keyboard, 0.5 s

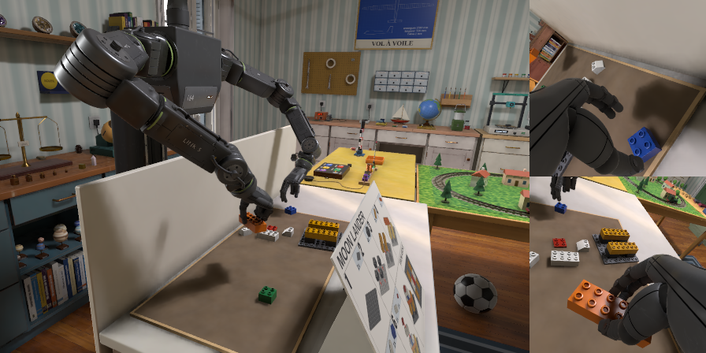R -20 331 779, -16 96 25, 87 2 48, 26, tips 13 19 104, 19 58 105, 5 58 105, -9 36 47, -18 35 42. L 110 409 1185, 0 100 0, 69 0 73, 56, tips 12 -5 104, 20 -73 105, 6 -73 105, -9 -33 56, -18 -33 50. Base. Camera 481, 1 27 96, 100 -3 0

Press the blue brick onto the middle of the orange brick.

R> d87 w72 e18 l1 x15
